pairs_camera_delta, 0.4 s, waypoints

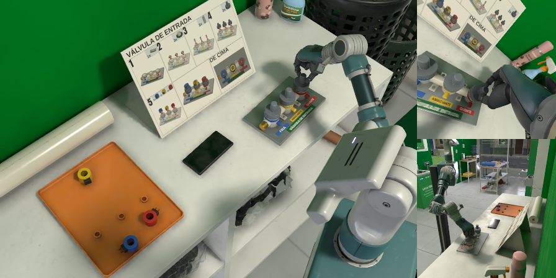R 300 -199 1523, -3 56 83, -69 -61 39, 10, tips 17 30 124, 15 64 126, 7 45 69, -10 42 62, -22 41 56. Base. Camera 2127, 1 -58 -81

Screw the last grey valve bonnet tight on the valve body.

position x=+0 y=+0 z=+1 grip=-5 thumb thumb_x=-15 thumb_y=+4 thumb_z=+0 index index_x=+14 index_y=-4 index_z=+0 middle middle_x=+0 middle_y=+0 middle_z=+0 ring ring_x=+0 ring_y=+0 ring_z=+0 little little_x=+0 little_y=+0 little_z=+0 | base forward=+0 left=+0 turn_left=+0.0
